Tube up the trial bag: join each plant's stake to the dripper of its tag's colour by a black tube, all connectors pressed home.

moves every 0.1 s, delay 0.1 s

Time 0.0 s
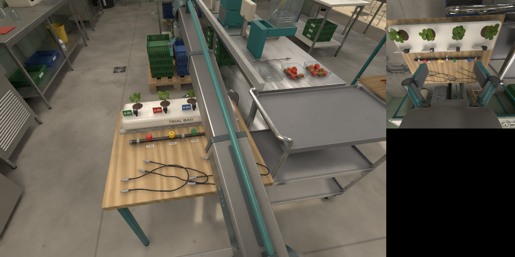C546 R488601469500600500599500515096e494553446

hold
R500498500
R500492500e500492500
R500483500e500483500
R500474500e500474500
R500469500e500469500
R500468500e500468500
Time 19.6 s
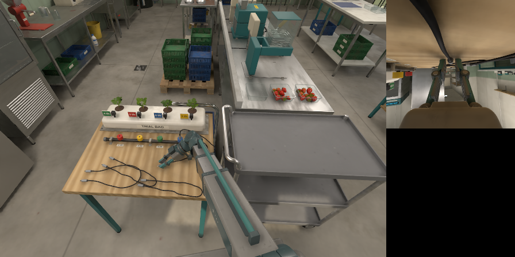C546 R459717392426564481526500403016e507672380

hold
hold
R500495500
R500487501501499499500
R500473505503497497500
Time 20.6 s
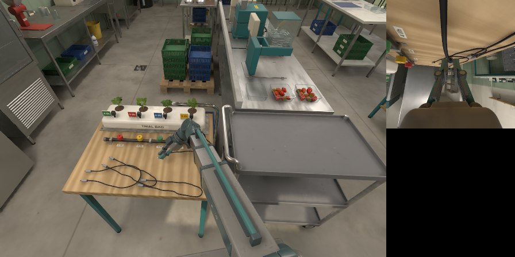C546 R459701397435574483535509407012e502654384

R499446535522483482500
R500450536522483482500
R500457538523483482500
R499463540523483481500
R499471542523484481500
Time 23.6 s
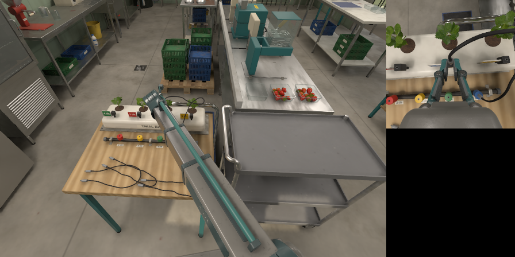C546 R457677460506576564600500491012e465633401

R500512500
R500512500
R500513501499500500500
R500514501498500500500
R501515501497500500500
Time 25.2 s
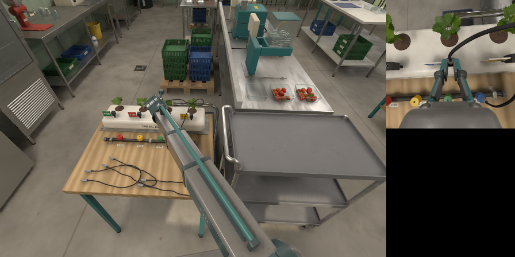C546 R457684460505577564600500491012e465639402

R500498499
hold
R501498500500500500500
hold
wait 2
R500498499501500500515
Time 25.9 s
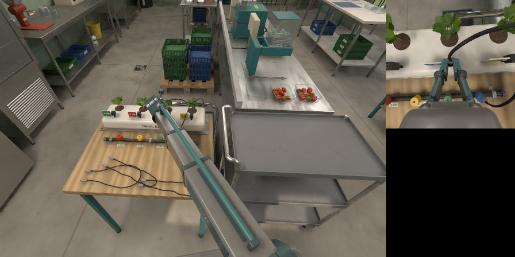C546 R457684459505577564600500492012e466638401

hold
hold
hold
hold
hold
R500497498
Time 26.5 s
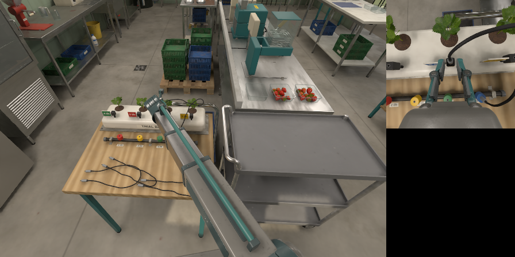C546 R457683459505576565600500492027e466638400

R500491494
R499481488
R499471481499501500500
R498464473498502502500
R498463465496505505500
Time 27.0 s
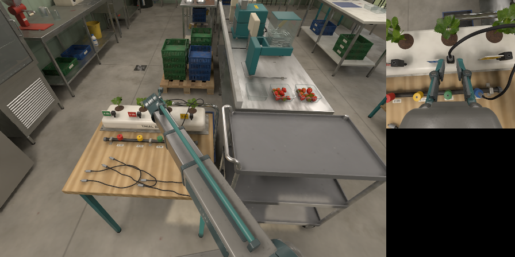C546 R457678456506576564600500491027e466634397

R498470457492508509500
R498480451487513514500
R497489447484516518500
R498495445482519520500
R497498445481519521500
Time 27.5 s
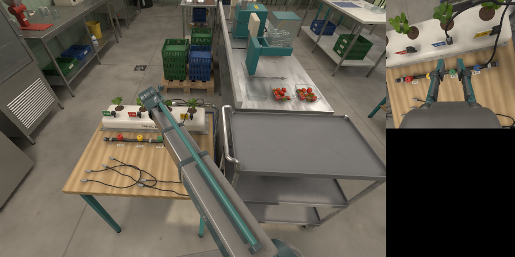C546 R456666438502585553596513477027e467620385

R498499445480520521500
R498500445480520521500
R498502446480520521500
R497505447481519522500
R497510449481519522500
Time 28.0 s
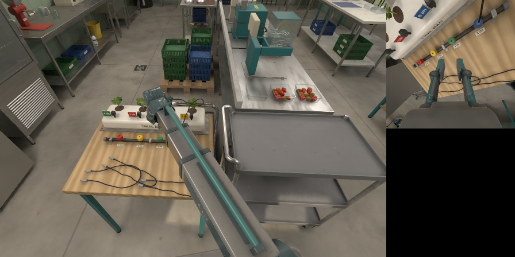C546 R455666414486594530578529445027e475614375

R497515451481520522500
R497520453480520521500
R497526456480520521500
R497532458481519521500
R498537460481519522500
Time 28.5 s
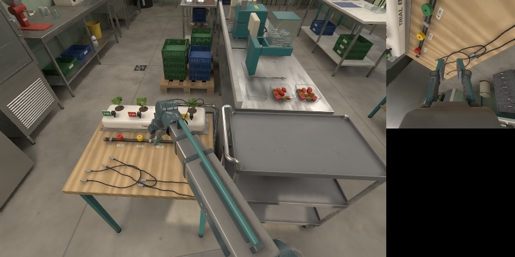C546 R454672393461592511548530417027e487622364

R498541462481519522500
R498543463481519521500
R498545464481519521500
R499544468483518519500
R499542473485515516500
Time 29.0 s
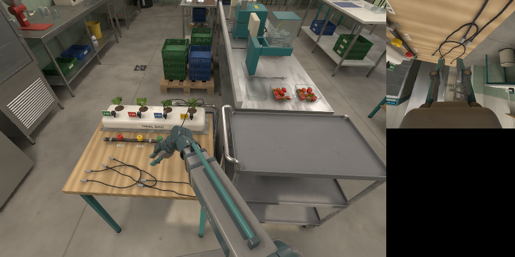C546 R452690376436577502514514402027e499643353

R499536480489511512500
R500529488494507507500
R500519494497503503500
R500511498
hold
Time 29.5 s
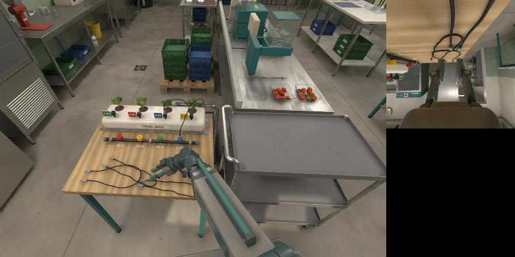C546 R452705368424565503497500400027e504660345

hold
hold
hold
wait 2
R494503501500501500492
R488506501
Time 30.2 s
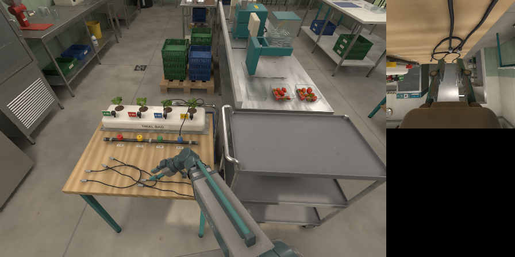C546 R452706368424565502497500400027e504660345

R478511502500502500500
R473515502
R475518501500502500500
R483519501
R491518500
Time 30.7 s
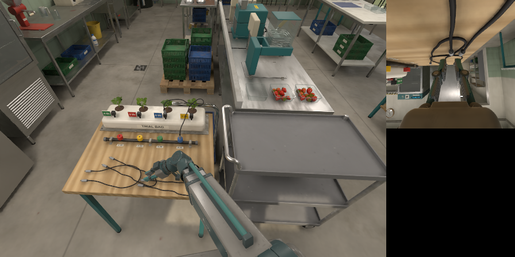C546 R443711369424565504495500400019e497665346

R497516500
R499511500
R500507500
R500504502
R500502504
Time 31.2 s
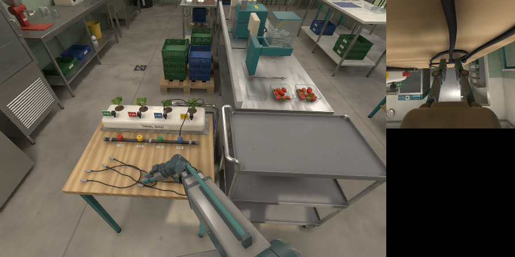C546 R441717369424565504494500400019e495670346

R499501505
R497500504
R495500502
R495500500
R496500500
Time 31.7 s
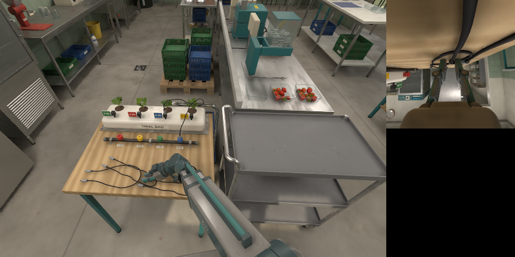C546 R440717371424565504494500400019e494670347

hold
R499500500
hold
hold
R500500500500500500481
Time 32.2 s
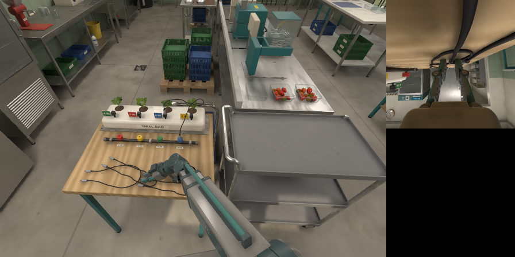C546 R440717370424565504494500400019e493670347

hold
hold
hold
hold
hold
R500497500
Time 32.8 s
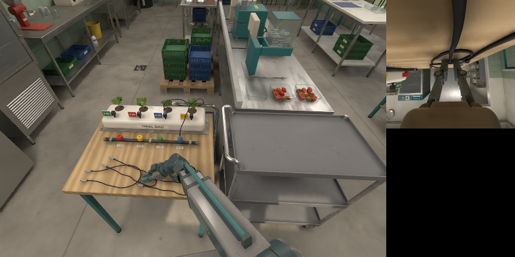C546 R440717370424565504494500400012e493670347

R500491500
R501483505502498497500
R502474511504496492500
R503471520507492485500
R504472529510489479500
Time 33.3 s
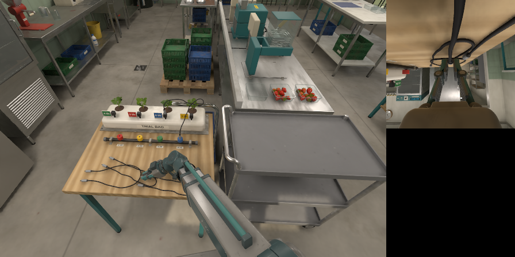C546 R440712372426567504496502400012e492665349

R505476535512487475500
R506479539513486472500
R506481540513486471500
R507483540513486471500
R507485540513486471500
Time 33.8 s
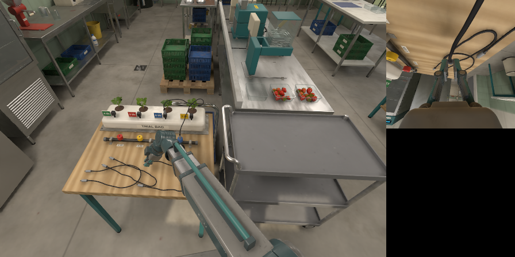C546 R442702386454588506518516403012e480647361

R507487540513486471500
R506488540513486471500
R506489540513485471500
R506491540513485471500
R506493540514485471500
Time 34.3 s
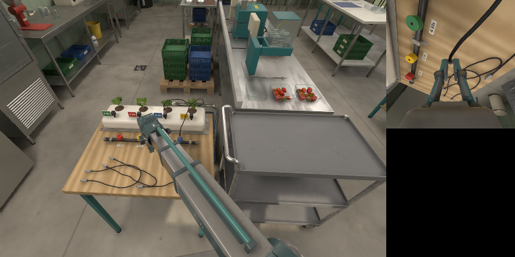C546 R445696403492598518546520413012e463638372

R506494540514486471500
R506495541514486471500
R506496539513486472500
R506499537512486473500
R505504531510489478500
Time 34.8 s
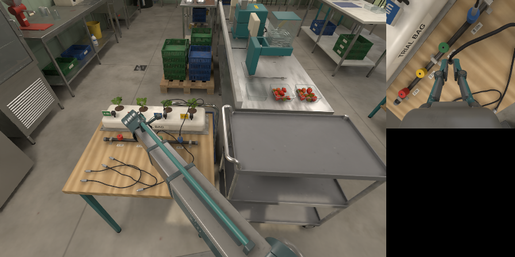C546 R448694420526589538570510429012e448641379

R503509522507492484500
R501510513504495491500
R501508505
R500504501501499499500
hold
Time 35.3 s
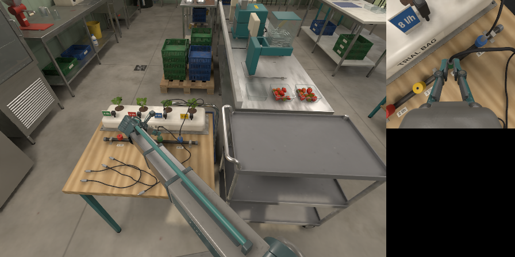C546 R449696429540577550579500438012e442649381

R500500500
hold
hold
hold
hold
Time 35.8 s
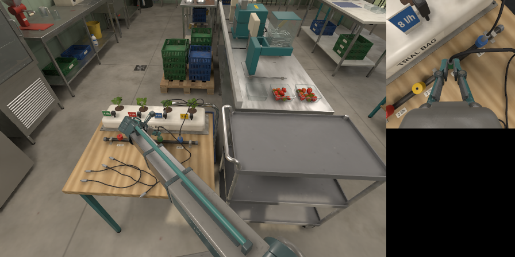C546 R449697429540576551579500438012e442650381

R500504500498500501500
R501508500497500502500
R501511501496500502500
R501512501497500502500
R500513501498500502500
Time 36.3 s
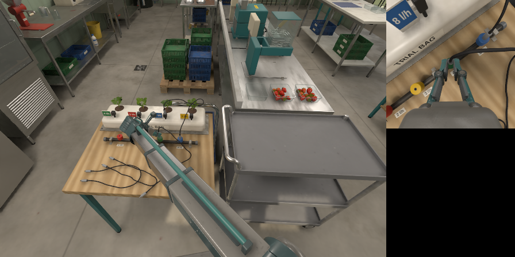C546 R449699430538579548579500438012e443650382

R500514500
R500514500499500501500
R501514500498500501500
R501515501
R501516501497501502500
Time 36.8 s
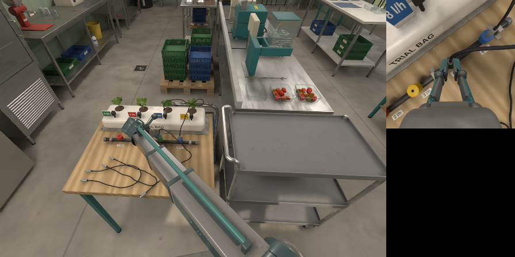C546 R449703430537579548579501439012e443654384

hold
hold
R501512500497500501500
hold
hold
hold
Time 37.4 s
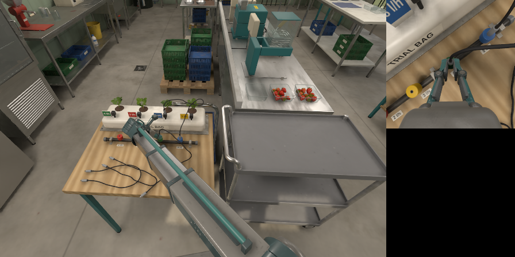C546 R449704430536580548579501439012e443654384

R500505500498500500500
R500500499499501499500
R499498499500501499500
hold
R500498499
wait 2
R500498499500500500515
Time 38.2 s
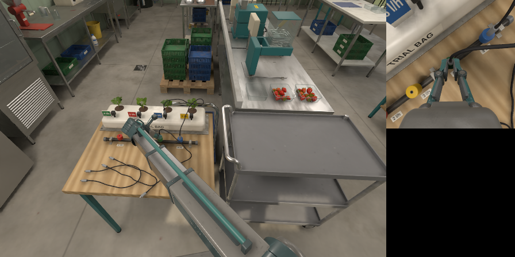C546 R449704430537580548578500438012e443654383

hold
hold
hold
hold
hold
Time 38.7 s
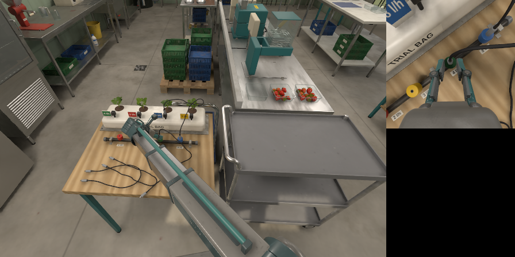C546 R449703430537580548578500438027e443654383

R498497498
R495491494
R489483488499501502500
R481475480497502505500
R472474475494505511500
R463478471491509518500
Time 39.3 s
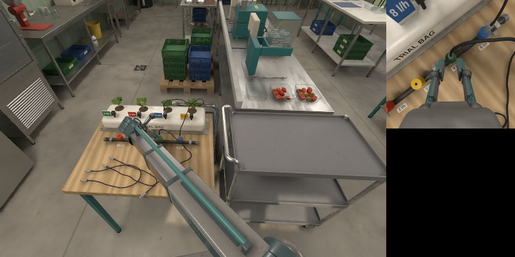C546 R446698426536581546578501437027e441649380

R458486470488512524500
R455491471486514527500
R455495472485515529500
R454497472485515529500
R453499472485515530500
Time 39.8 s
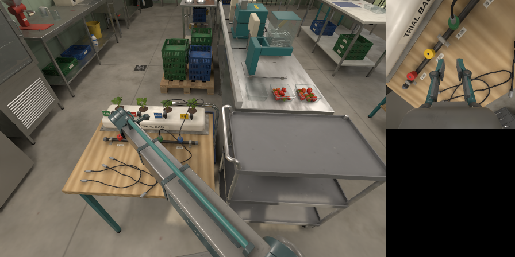C546 R429692414513595528564513424027e437636379

R452500471485515530500
R451502471485515530500
R450505470485515530500
R449508470485515530500
R448511469485515530500
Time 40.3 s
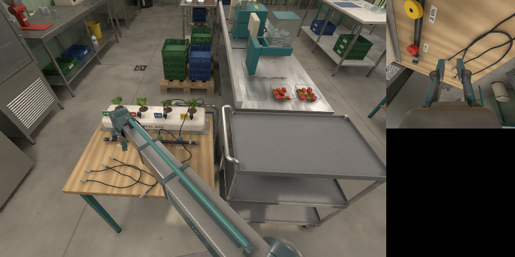C546 R408692401475596508538518409027e439636378

R447514469485515530500
R446516468485516531500
R450518470486515529500
R456521474488513525500
R467522481491510519500
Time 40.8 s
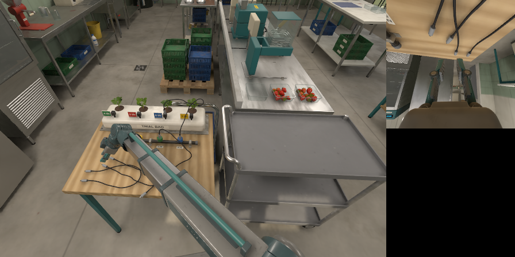C546 R385698388437577499511508401027e438650370

R479522488494506512500
R490517494497503506500
R497511498
hold
hold
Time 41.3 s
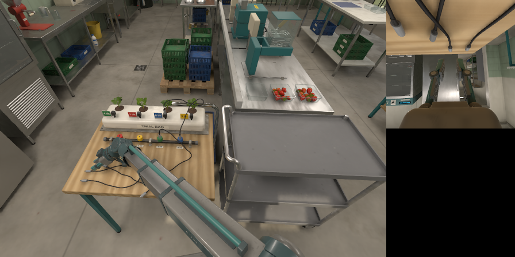C546 R376705382424565499501500400027e436663365

hold
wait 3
R494504500500500500496
R487508500
R476515500
R469520500
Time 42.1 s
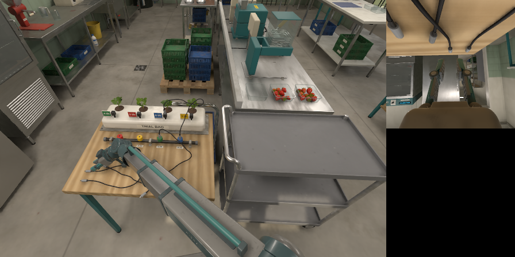C546 R375707382424565499501500400025e435664366

R470523500
R477522500
R487517500
R494512500500501501477
R498507500
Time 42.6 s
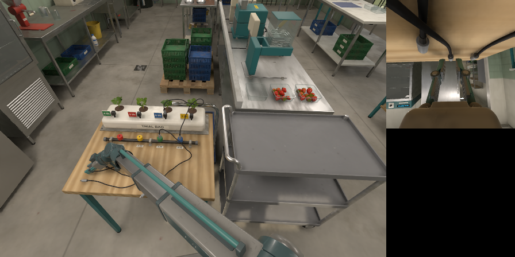C546 R364715382424565499501500400023e425672367

R500503500500500500500
hold
hold
R500500500
R500499500
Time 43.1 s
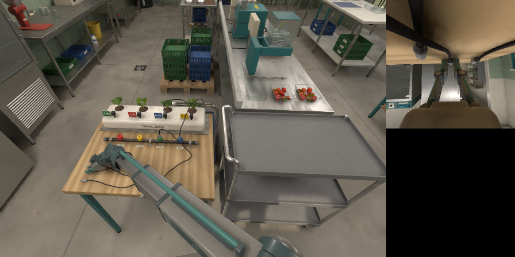C546 R364717383424565499501500400012e425673366

R500494500
R502488501501500499500
R507479506503498495500
R514473512505495489500
R523471520508491482500
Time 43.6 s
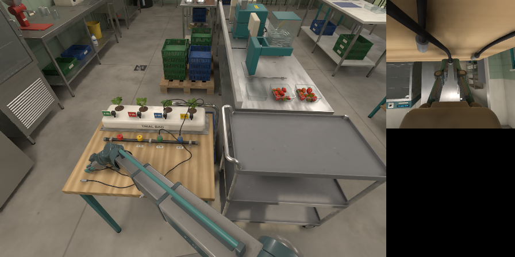C546 R364714383425566499502501400012e425670367

R531474526511489477500
R535478531513487474500
R538480533514487472500
R538482534514486471500
R538483534514487471500
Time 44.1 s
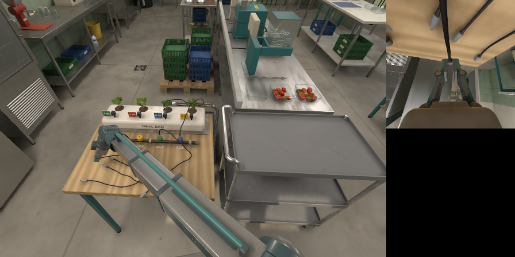C546 R377703394449586501520513403012e423650375

R538485534514486471500
R538487533515486471500
R538490533515486471500
R537491533515486471500
R537493533514486471500
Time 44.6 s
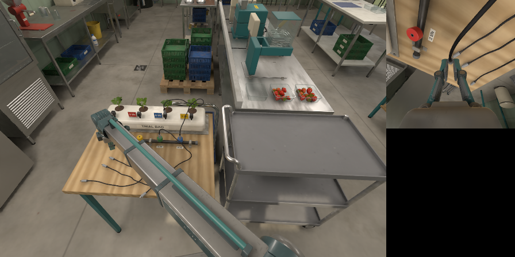C546 R393697408487598515546519413012e418639382

R537494533514486470500
R537495534514486471500
R537496533514486471500
R535499532514487473500
R531503528513488475500
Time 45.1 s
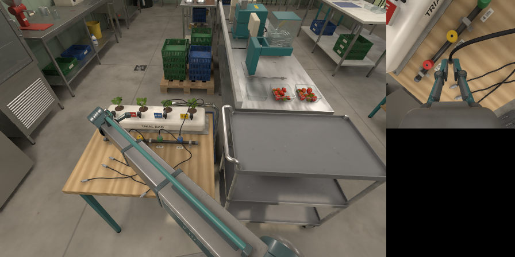C546 R409694422523591535569511428012e414640384

R523507521510491481500
R515511513506494487500
R507510507
hold
hold
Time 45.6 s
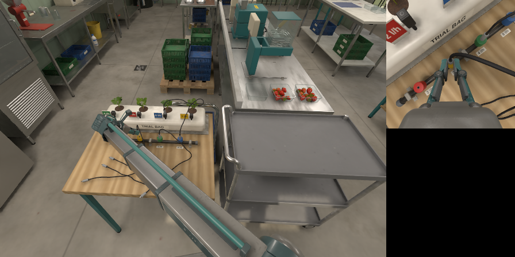C546 R419696431540577550578500438012e414649385

hold
R500501500
hold
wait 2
R500504499
R500508499
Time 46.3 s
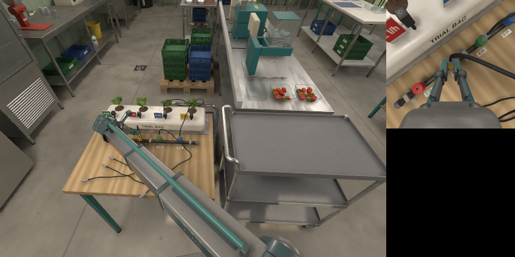C546 R419697431540577550578500438012e414650385

R500511499501500499500
R499512500
R500512500500499500500
R500513500
R501514500498500501500
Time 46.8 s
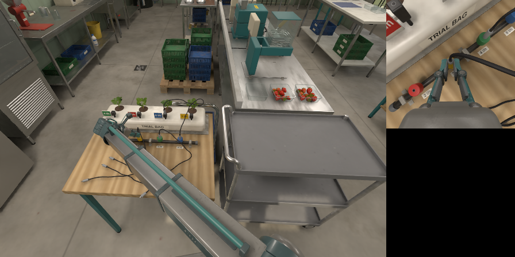C546 R419701431540576551578500438012e413654384

R501515501498500501500
R501515501
R501515501497500502500
R501513501
hold
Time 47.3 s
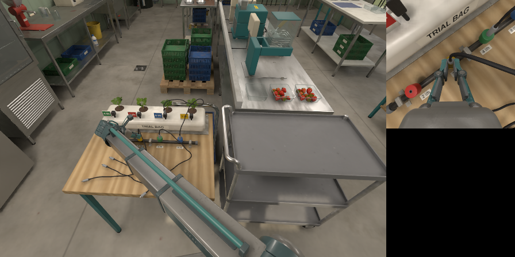C546 R419704431539576551579500439012e414657385

hold
R501505500499501500500
R500500499500501499500
R500498499
hold
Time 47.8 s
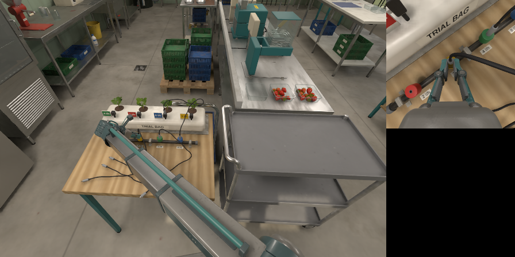C546 R419704431540576551579500438011e414656384

hold
R501498499500500499515
hold
hold
R500499500500500500500
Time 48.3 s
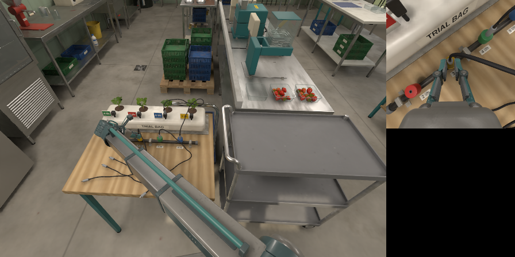C546 R419703431540576551579500438021e414656384

hold
hold
R499499499
R497495496
R493489491500500501500
R487480483498501504500
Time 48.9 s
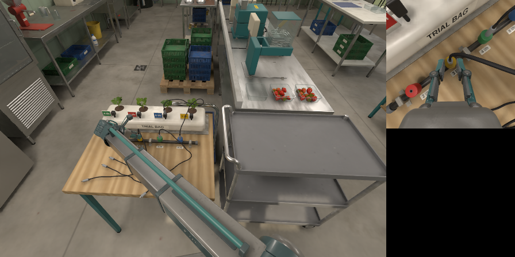C546 R419703430540576551579500438027e413656384

R481475475495503507500
R477476468490505514500
R474481465486507519500
R474488464483508524500
R475492465481509526500
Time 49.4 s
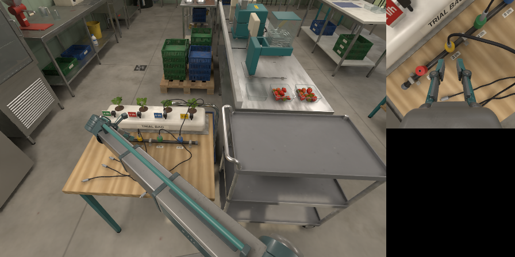C546 R411694420531585542575505434027e411643379

R475495465480509527500
R475497465480509527500
R474499465480509528500
R474501465480510528500
R473503464480510528500
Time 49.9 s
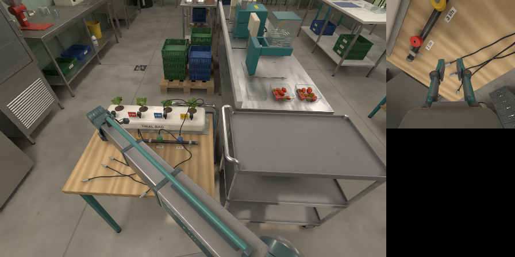C546 R400692405499599514563511423027e418634379

R473506463480510528500
R472509462480509528500
R472512461480509528500
R471515461480509528500
R472516461480510527500
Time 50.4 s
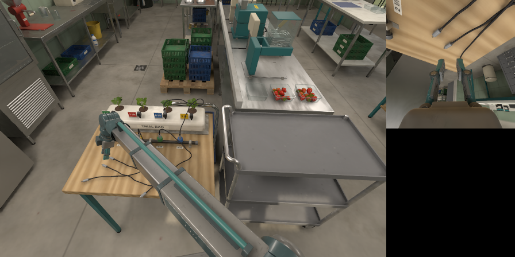C546 R388694389459591488546510412027e428641377

R475520465482509524500
R479522471485508521500
R486522481490505514500
R492519490495503508500
R497513496
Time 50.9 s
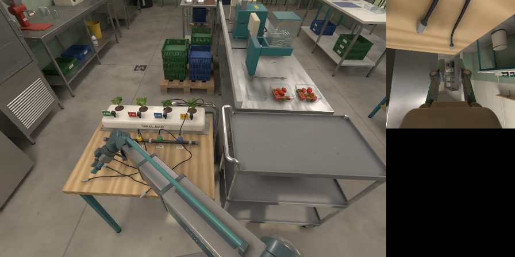C546 R378702375430568476534501406027e434659371

hold
hold
R500501500
hold
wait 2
R494503498500500500496
